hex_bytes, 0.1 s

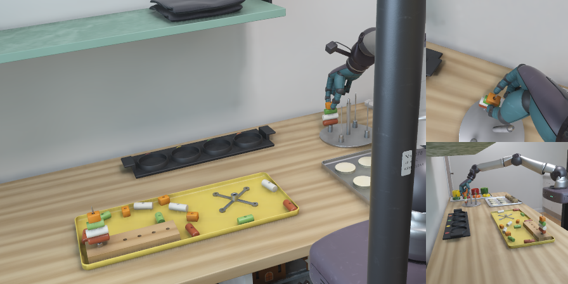R 300 579 1490, -29 95 -10, -18 5 98, 13, tips 15 27 124, 15 67 126, 6 44 74, -10 40 66, -21 40 59. Base. Camera 1498, -4 41 91, 100 9 0

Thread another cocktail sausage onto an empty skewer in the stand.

8177FD7A9800800800DE5800800800800800800800800800800800800800800800800800800
